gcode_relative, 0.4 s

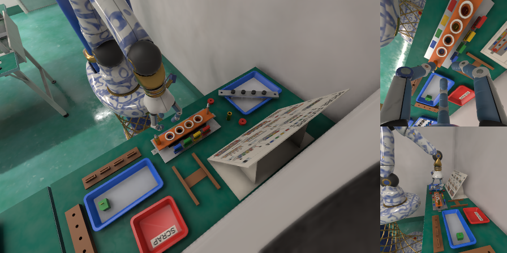R 401 38 180, 0 1 -100, 100 0 0, 37, tips 0 -26 147, 24 13 147, -23 13 147. Base. Camera 746 -61 678, -46 26 -85, 56 82 -5

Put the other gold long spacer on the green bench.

G91 G1 X-7.6 Y-44.4 Z-60.7 A0.0 B0.0 C0.0 S37.0
